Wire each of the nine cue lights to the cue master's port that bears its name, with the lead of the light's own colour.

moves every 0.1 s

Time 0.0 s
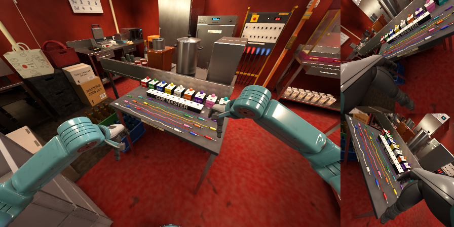C540 R550591341500600500499500600096t515488623i521606624m504606625e609571282 L450602322500600500502500400096t515512623i521394624m504394625e394588267 E499541

hold
R500497500 L500497500
R500490500e494499498 L500490500e506496498
R500481500e491495497 L500481500e509491495
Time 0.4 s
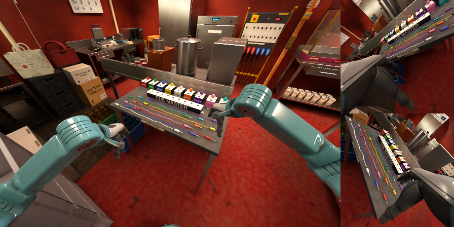C540 R550590341500600500499500600096t515488623i521606624m504606625e608573283 L450601323500600500501500400096t515512623i521394624m504394625e395590267 E499541

R500475499e490489497 L500476499e509486496
R500474499e491487499 L500474499e509485498
R500477500e492487498 L500477500e508485498
R500482501e493489497 L500481501e507485496
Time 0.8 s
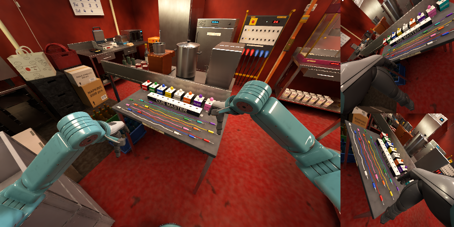C540 R550589343500600500499500600096t515488623i521606624m504606625e605576284 L450600324500600500501500400096t515512623i521394624m504394625e399592268 E499541

R500487501e493491495 L500486500e506487492
R500494500e494497495 L500494500e505494492
Re496502498 Le503500496
hold
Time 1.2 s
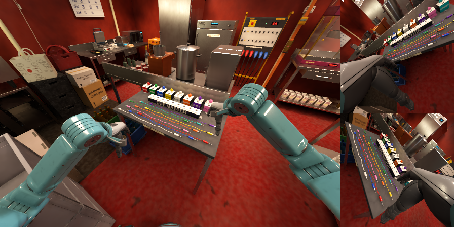C540 R550591344500600500499500600096t515488623i521606624m504606625e602580283 L450602326500600500501500400096t515512623i521394624m504394625e401595267 E499541

hold
hold
hold
B503503498
